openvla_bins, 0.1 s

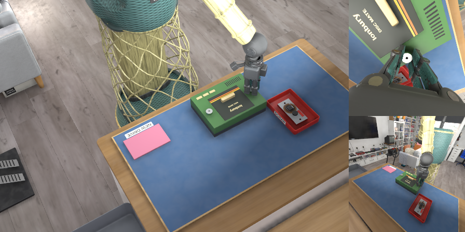R 303 -110 1739, 9 60 79, 35 -76 54, 21. Camera 1429, -9 -61 -79

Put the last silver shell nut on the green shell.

128 128 128 128 126 126 34
